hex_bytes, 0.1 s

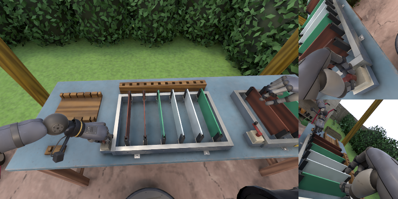R 450 383 321, -49 87 12, -84 -50 21, 10, tips 15 29 125, 15 65 125, 6 43 74, -10 41 66, -21 39 60. L -210 580 244, -2 99 14, -99 0 -11, 10, tips 15 -34 124, 24 -58 126, 7 -61 126, -10 -40 62, -21 -40 56. Base. Camera 659, 0 76 65, 100 0 0

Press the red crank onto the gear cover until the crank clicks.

800800800800800800E47800800800800800800800800800800800800800800800800800800800800800FFF800800800800800800800800800800800800800800800800800800
